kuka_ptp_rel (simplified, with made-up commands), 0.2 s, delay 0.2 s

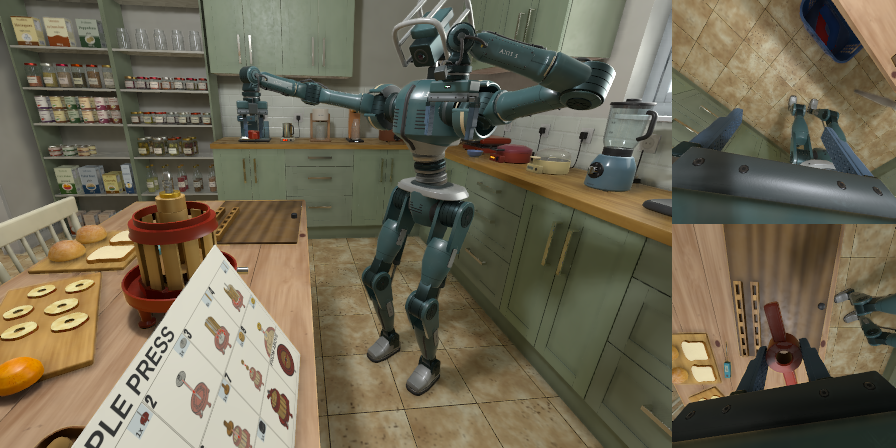R joints 104 51 -94 63 -86 100 -60, 549 -416 364, 1 -2 -100, -95 30 -1, 42. L joints 126 73 -97 122 114 -107 52, 329 306 420, 0 0 -100, 0 -100 0, 110. Torso joints 463. Base. Camera 1065 826 490, -56 -75 -35, -81 59 2

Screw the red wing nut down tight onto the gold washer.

R: PTP_REL {A1 0.28, A2 -0.71, A3 0.05, A4 -0.75, A5 -0.10, A6 0.38, A7 0.57}
R: GRIP(32.5)
L: PTP_REL {A1 -0.02, A2 0.12, A3 -0.02, A4 -0.02, A5 -0.05, A6 -0.01, A7 -0.13}
